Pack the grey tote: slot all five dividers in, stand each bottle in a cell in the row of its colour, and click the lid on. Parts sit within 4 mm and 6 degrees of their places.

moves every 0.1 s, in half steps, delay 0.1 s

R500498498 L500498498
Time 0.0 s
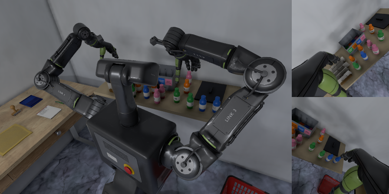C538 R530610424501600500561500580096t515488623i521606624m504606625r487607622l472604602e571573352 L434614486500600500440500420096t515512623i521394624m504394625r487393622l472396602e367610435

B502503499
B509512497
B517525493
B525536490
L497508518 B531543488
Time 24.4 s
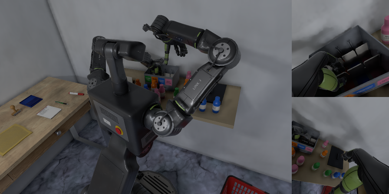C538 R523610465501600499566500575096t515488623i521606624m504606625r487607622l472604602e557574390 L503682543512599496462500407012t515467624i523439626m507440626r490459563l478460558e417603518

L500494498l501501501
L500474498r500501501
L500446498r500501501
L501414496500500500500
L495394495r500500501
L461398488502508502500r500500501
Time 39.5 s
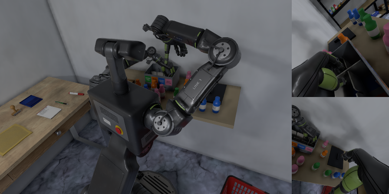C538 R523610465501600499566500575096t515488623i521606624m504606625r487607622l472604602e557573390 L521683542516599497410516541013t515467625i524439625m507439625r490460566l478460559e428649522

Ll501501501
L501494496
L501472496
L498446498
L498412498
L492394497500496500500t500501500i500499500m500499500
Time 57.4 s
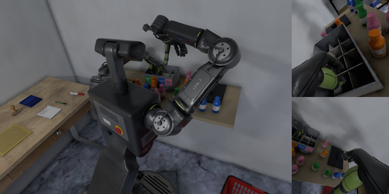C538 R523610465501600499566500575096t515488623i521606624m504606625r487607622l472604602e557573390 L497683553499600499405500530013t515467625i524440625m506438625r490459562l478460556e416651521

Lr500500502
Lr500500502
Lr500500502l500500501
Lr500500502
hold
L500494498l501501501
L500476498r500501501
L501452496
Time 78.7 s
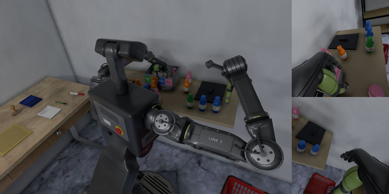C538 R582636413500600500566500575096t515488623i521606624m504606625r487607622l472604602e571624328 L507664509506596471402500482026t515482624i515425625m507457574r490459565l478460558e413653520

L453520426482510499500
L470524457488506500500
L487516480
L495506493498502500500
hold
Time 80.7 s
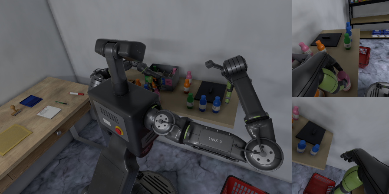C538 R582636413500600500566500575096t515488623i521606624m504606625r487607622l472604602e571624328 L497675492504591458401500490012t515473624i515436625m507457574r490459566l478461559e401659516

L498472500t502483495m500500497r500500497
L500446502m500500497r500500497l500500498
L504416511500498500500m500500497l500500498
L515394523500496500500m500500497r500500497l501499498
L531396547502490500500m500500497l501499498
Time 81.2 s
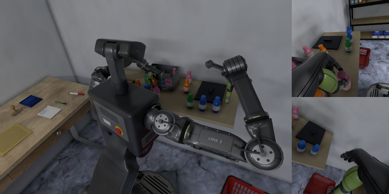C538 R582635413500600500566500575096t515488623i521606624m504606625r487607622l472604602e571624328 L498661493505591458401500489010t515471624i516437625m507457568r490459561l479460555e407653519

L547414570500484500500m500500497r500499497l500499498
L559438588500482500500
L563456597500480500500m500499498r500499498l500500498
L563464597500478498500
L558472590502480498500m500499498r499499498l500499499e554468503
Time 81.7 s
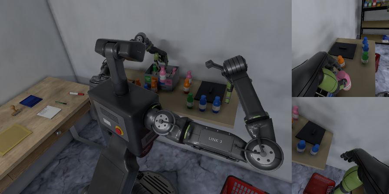C538 R582636413500600500566500575096t515488623i521606624m504606625r487607622l472604602e571624328 L513643515510590459404499474010t515471624i516437625m507456564r490458557l479459552e426644523

L542490566502486498500e534476501
L524506540502490498500e520496499
L509510520e506504499
hold
hold
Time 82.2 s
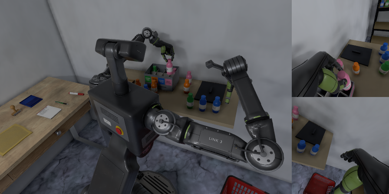C538 R582636413500600500566500575096t515488623i521606624m504606625r487607622l472604602e571624327 L522642528515591460406500465010t515471624i516437625m507455563r490458556l478458551e431641523

hold
L496506497
L499518496502500500500
L499536496
L496554497
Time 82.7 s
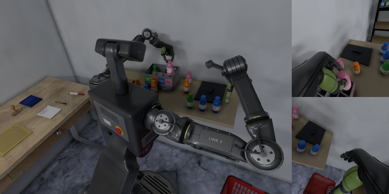C538 R582636413500600500566500575096t515488623i521606624m504606625r487607622l472604602e571624328 L522644527515591461406500465010t515471624i516437625m507456563r490458556l478458551e430642523

L496568499
L498578500
L498580502498500500500
L495572503496500499500t503484496m500499500r500499500
L495554505494500497500
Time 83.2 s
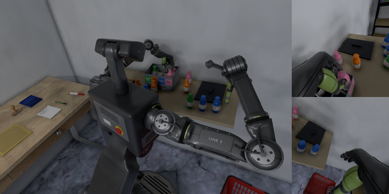C538 R582636413500600500566500575096t515488623i521606624m504606625r487607622l472604602e571624328 L522663527515591461406500465010t515471624i516437625m507456563r490458556l478458551e426652521

L497534506494500497500
L498514502
hold
hold
L498498500
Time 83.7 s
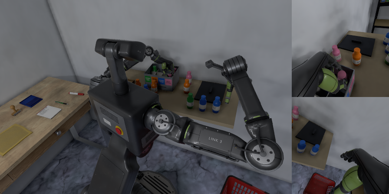C538 R582636413500600500566500575096t515488623i521606624m504606625r487607622l472604602e571624328 L522672528516589458406500465011t516471624i516436625m507455563r490457556l478458551e424657520

hold
L497502504498500500500
L495506505
L495508503
L498508500t502488497i501512496
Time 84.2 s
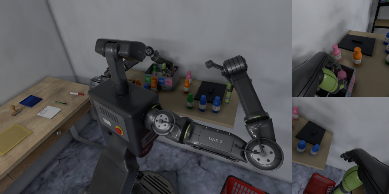C538 R582636413500600500566500575096t515488623i521606624m504606625r487607622l472604602e571624328 L521673529516589457406499465011t516471624i516436625m507455563r490457556l478458551e423657520

Lt500496499i500504499
Lt500501500i500499500
Lt499503500i500497500
hold
hold
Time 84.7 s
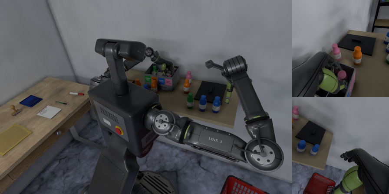C538 R582636412500600500566500575096t515488623i521606624m504606625r487607622l472604602e571624328 L521674529516589457406500465014t516473624i516435625m507455563r490457556l478458551e423658520

L496494499t500501500
L496472499i500499500m500500501r500500501l500500501
L492446499t500506500i500494500m500501504r500501502
L469436491505502505500t500507500i500492500m500501506r500500504l501502505
L440446482509502509500t499506500m499500506r500502505l500501504
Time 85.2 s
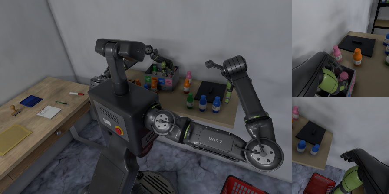C538 R582636413500600500566500575096t515488623i521606624m504606625r487607622l472604602e571624328 L520667529515589458406499465020t516477624i516430625m507455565r490458558l478458552e423654521

L407472475514502514500m499500506r500500504
L383500471520502517500m500501505r500500502l501502503e404474495
L373514470519502519500m500501504r500500502l501501503
L372516467519502519500r500500502l501501503
L374516466519504519500r500500502
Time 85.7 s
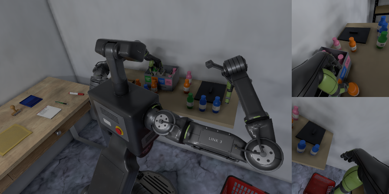C538 R582635413500600500566500575096t515488623i521606624m504606625r487607622l472604602e571624328 L492664522501596472407491465026t515482624i516425625m506456574r490458563l479461558e398647518

L376516466519504521500i499500500r500500502
L378518466519504521500r500501501
L386516467517502519500
L411512476514502514500r500501501
L438508482509502509500
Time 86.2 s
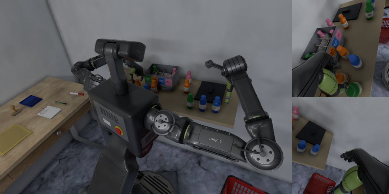C538 R582635413500600500566500575096t515488623i521606624m504606625r487607622l472604602e571624328 L463668515485598488408482465026t515482624i515425625m506456574r490459565l479461559e375637507

L469504491503502507500
hold
hold
L502498502500500500500
hold
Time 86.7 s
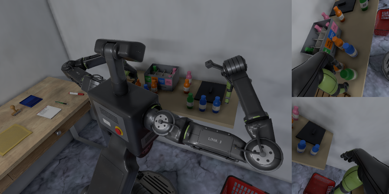C538 R582635413500600500566500575096t515488623i521606624m504606625r487607622l472604602e571624328 L454669512480598493409479465026t515482624i515425625m506456574r490460566l479461559e368631501

L498498500
L500508500t500498500i500502500
L504528501500500498500t500492499i501507499m500500499r500500499l500500499
L504532501t500495500i500505500m500500501r500501500l500500501
L502516500t500496500i500504500m500500501l500500501
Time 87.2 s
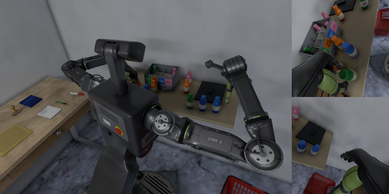C538 R582635413500600500566500575096t515488623i521606624m504606625r487607622l472604602e571624328 L455674513481598493408480465019t515477624i515430625m506457574r490460566l479461559e367631500

Lt500498501i500503501m500500501r500500501l500500501
Lt500497500i500504500
Lt500496500i500505500
Lt500495500i500505500
Li500505500
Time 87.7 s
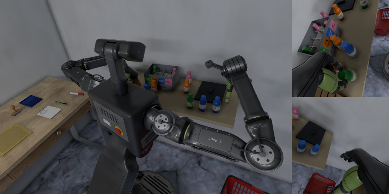C538 R582635413500600500566500575096t515488623i521606624m504606625r487607622l472604602e571624328 L455674513481598493408480465013t515473625i515434626m506457574r490460566l478461560e367631500

Lt500498499i500504499r500500499l501500499
Lt500491497i501509497m500500498r500500497l501500498
Lt501484495i502515495m500500497l501500497
L500484500t501483495i502516495m500500497r500500497
L498458500t502483495m500500497r500500497l501500497
L500424502502498500500i503516495m500500497r500500497
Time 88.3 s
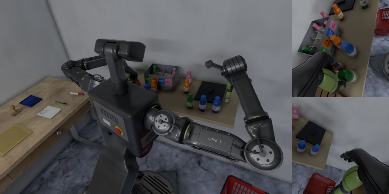C538 R582635413500600500566500575096t515488623i521606624m504606625r487607622l472604602e571624328 L455672513481598493408480465010t515471624i515436625m506456572r490460563l479461557e368631501

L502392502m500500497r500500497l500500498
L516378517m500500497r500500497l500500498e569524560
L536386538500502498500e604520573
L563414561503502496500m500500497r500499497l500499498
L583454578503502494500
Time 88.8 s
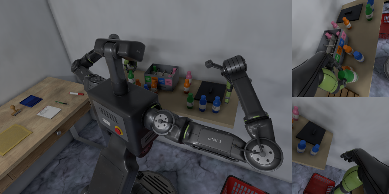C538 R582635413500600500566500575096t515488623i521606624m504606625r487607622l472604602e571624328 L460644519483598494408482465010t515471624i516436625m506456567r490460559l479461554e388636515

L591484588503500494500m500500497l500499498
L591498590503500494500
L578502579503500492500m500499498r499499499l500499499
L558502558
L535502536505500497500
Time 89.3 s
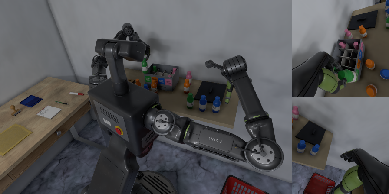C538 R582636413500600500566500575096t515488623i521606624m504606625r487607622l472604602e571624328 L483641541487599494407486465010t515471624i516435625m506456564r490459557l478459552e411637523

L512500514r500498499l500499499
hold
hold
hold
L496508497500500500500
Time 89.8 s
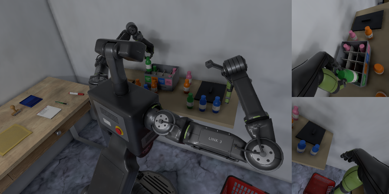C538 R582635413500600500566500575096t515488623i521606624m504606625r487607622l472604602e571624328 L486641544488599496407488465011t515471624i516435625m506455563r490457556l478458551e412637523

L495518495500500502500
L497536495
L498554498498500502500
L496570497
L496578497
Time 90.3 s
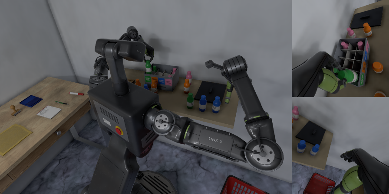C538 R582635413500600500566500575096t515488623i521606624m504606625r487607622l472604602e571624328 L485651543487599495407486465011t515471624i516435625m506455563r490457556l478458551e408643522

L500578500500500502500
L502572502499500504500
L504556501497500504500
L504534501497500504500t503485496m500500499
L502514498
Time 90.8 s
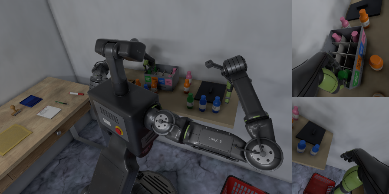C538 R582635413500600500566500575096t515488623i521606624m504606625r487607622l472604602e571624328 L486670544484599494408483465011t515471624i516435625m506455563r490457556l478458551e406649520

hold
hold
hold
hold
L500502502500500502500
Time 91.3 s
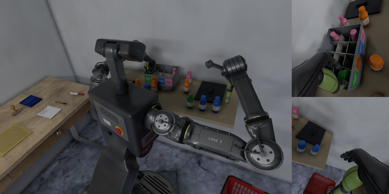C538 R582635413500600500566500575096t515488623i521606624m504606625r487607622l472604602e571624328 L486671544483598493408482465011t516471624i516436625m506455562r490457556l478458551e406650520

L502506502
L502506500
L498506500t501488497i501513496
Lt500496499i500504499
Lt500501500i500499500
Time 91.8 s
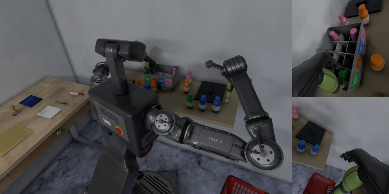C538 R582636413500600500566500575096t515488623i521606624m504606625r487607622l472604602e571624328 L487673544482598493408481466011t516471624i515436625m506455562r490457556l478458551e406650520

L498500498t500503500i501497500
Lt500502500
hold
L498494500
L498470500e505482505
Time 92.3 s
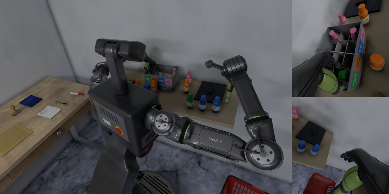C538 R582636413500600500566500575096t515488623i521606624m504606625r487607622l472604602e571624328 L486673544482598493408481465015t516474624i516432625m506455562r490457556l478458551e406650520

L503446496t500506500i500494500m500500502r500501501l500501501
L529438482502496498500t499507500i499493500m500501506r500501502
L560448467503492496500m500502507r500502506l501502505
L589472451505490495500i499497500m500501507r500501504l501501504
L607496442506488491500m500500506r500503504l501501506
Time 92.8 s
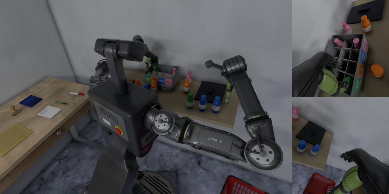C538 R582635413500600500566500575096t515488623i521606624m504606625r487607622l472604602e571624328 L495661540485599494409483462024t515481624i515426625m506457569r490459560l478460554e418646522

L616508436506486489500r500502503
L615510438504484490500r500501503l500501504
L616510436504484490500m500500501r500500502l500500502
L613510439506486489500r500500502l500500501
L611510439506486489500r500499502
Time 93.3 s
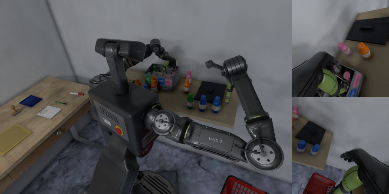C538 R582636413500600500566500575096t515488623i521606624m504606625r487607622l472604602e571624328 L528664523493600497414493449025t515481624i515425625m506457574r490461564l478461559e445648519

L602510443506486491500e590496468
L573516459503490492500
L542522476503496494500
L516518490501498496500
hold
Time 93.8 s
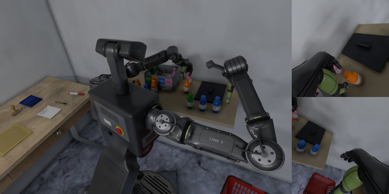C538 R582636412500600500566500575096t515488623i521606624m504606625r487607622l472604602e571624328 L549669512499600500419499442025t515481624i515425625m506457574r490460566l478461559e459649513

hold
hold
L496508501
L496520501t500496500i500504500
L496524501
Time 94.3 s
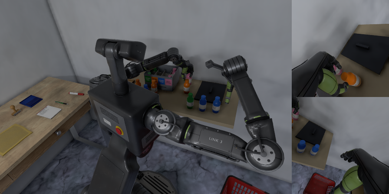C538 R582636412500600500566500575096t515488623i521606624m504606625r487607622l472604602e571624328 L549671513500600500419500441025t515481624i515425625m506457574r490460566l478461559e459651513

L498520502i500504500
L498510502t500497500i500505500
Lt500497500i500505500
Li500505500
Lt500497500i500505500
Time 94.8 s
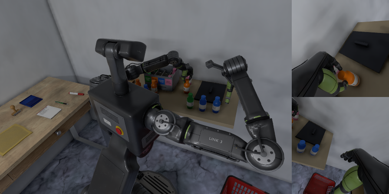C538 R582636413500600500566500575096t515488623i521606624m504606625r487607622l472604602e571624328 L549675513500600500419500442017t515476624i515432625m507457574r490460566l478461559e458652513

Lt500497500i500505500
Lt499497500i500505500
Lt500500501i500501500
Lt500495499i501507498r500500499
Lt501488497i502513496m500500497r500500497l501500498
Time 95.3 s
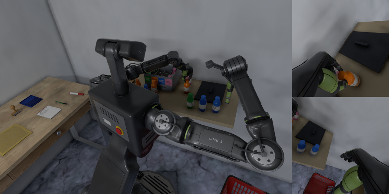C538 R582636413500600500566500575096t515488623i521606624m504606625r487607622l472604602e571624328 L549675513500600500419500441013t515474625i515436626m507457574r490460566l478461559e458652513

L496494499t502483495i503517494
L496470501m500500497r500500497l501500497
L498438502t502483495i503517494m500500497r500500497
L498400502m500500497l501500498
L489380504m500500497r500500497l500500498
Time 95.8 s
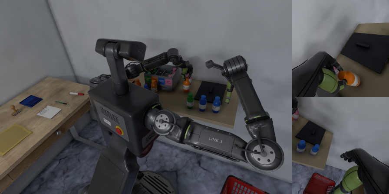C538 R582636413500600500566500575096t515488623i521606624m504606625r487607622l472604602e571624328 L549666513500600500419500441010t515473624i516438625m507457570r490460562l479461556e460646513

L468376521e498424512
L442396543t502483495m500500497r500500497l500500498e472442520
L414432567e443470529
L400470581m500500497r500499498l500499498
L391492588
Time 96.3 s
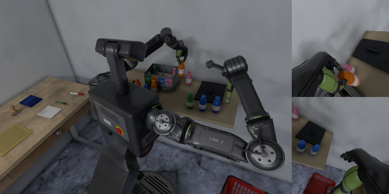C538 R582636412500600500566500575096t515488623i521606624m504606625r487607622l472604602e571624328 L535641524500600500419500441010t515473624i516438625m507457565r490460558l479460553e449635520

L393498586
L396500582502500500500m500499499r499499499l500499499
L402500578
L421498562
L444500544500500502500t503483495m500499499r500498499l500499499
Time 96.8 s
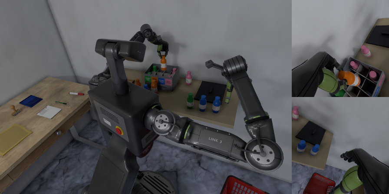C538 R582635413500600500566500575096t515488623i521606624m504606625r487607622l472604602e571624328 L510641544501600501419501442011t515472624i516438625m507456563r490459557l478459552e430638523

L472498522
hold
hold
hold
L498506498
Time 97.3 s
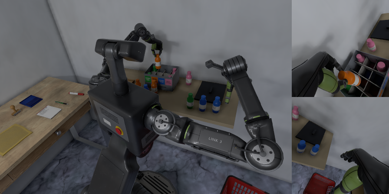C538 R582636413500600500566500575096t515488623i521606624m504606625r487607622l472604602e571624328 L503641550500600500419500442011t516473624i516438625m507455563r490457556l478458551e424639524

L496520497500500498500
L496538497e482520497
L498554500e476524496
L498568500
L498580498498500500500
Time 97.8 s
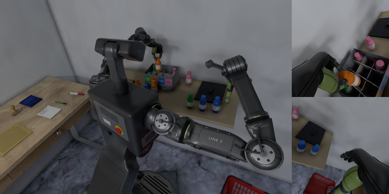C538 R582635413500600500566500575096t515488623i521606624m504606625r487607622l472604602e571624327 L503649550500600501419501442011t516473624i516438625m507455563r490457556l478458551e421642523

L498578498
L498572500
L498554500
L496536497
L498516498
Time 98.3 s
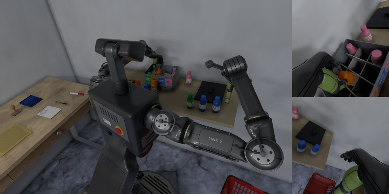C538 R582635413500600500566500575096t515488623i521606624m504606625r487607622l472604602e571624328 L503669550500600500419500442011t516473624i516438625m507455563r490457556l478458551e415652521

hold
hold
hold
L496506499
L496512499t502487496i501512496
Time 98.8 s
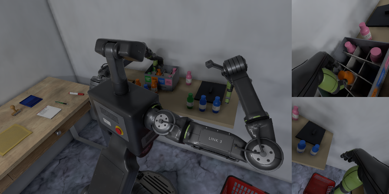C538 R582636413500600500566500575096t515488623i521606624m504606625r487607622l472604602e571624328 L503672550500600500419500442011t516473624i516438625m507455563r490457556l478458551e415653520

L496510499t500496499i500504499
Lt500501500i500499500
L498498500t500503500i501497500
Lt500503500
Li500498500
L498494500
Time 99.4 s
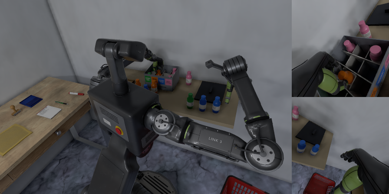C538 R582635413500600500566500575096t515488623i521606624m504606625r487607622l472604602e571624328 L503674550500600500419500442016t516476624i517435625m507455563r490457556l478458551e414654520

L498474500
L498454498t500499500i500498500m500501502r500501502l500501501
L498448498i499498500m500501505r500502504l501502503
L498452500t499499500i499498500m500501506l501503504
L498470500m500500506r500501507l500501504
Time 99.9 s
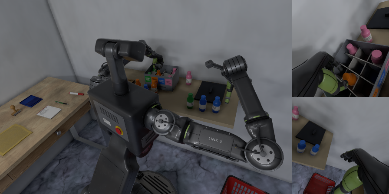C538 R582635413500600500566500575096t515488623i521606624m504606625r487607622l472604602e571624328 L503666550500600500419500442017t516476624i516432625m507456565r490458558l478459552e416651521

Lm499500506r500501505l500501503
L496498499m499500505r500500504
Lm500501503r500500502l501500502
Lm500500502r500500502
Ll501500502
